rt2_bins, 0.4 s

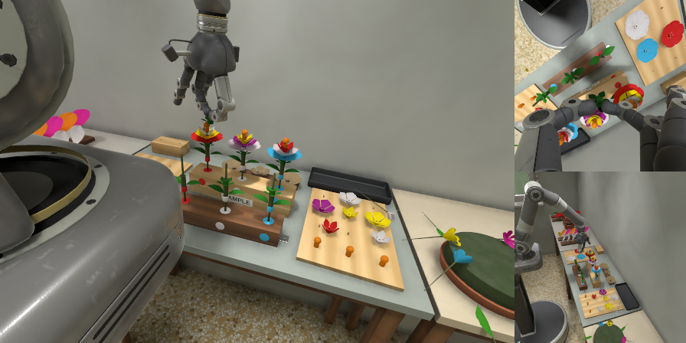R 503 43 272, 5 6 -100, 58 81 8, 7, tips 0 -18 158, 30 115 165, 0 12 160, -30 113 166. Base. Camera -23 -204 451, 85 19 -49, 27 -96 8

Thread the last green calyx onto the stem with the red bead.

0 93 166 96 128 129 122 255 128 128 128 128 128 128 128 128 128 128 128 128 128 128 128
